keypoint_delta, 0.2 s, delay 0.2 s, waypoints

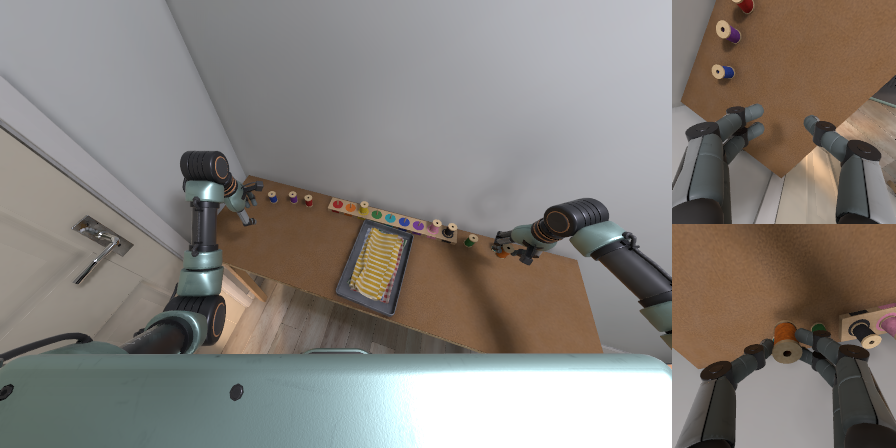R 520 605 312, 12 97 18, -86 1 52, 22, tips 0 -18 145, 12 20 147, -12 20 146. L -264 559 420, 6 97 22, 25 20 -95, 44, tips 0 31 146, 12 -30 146, -12 -30 147. Base. Head 0 56. Camera 732, 0 83 56, 100 0 0

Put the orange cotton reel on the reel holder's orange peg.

R416500527478500518498500494t500512496i500490497m500492497 L500500501501501495499500503t500501500i500500500m500500500 B501501500 E498500
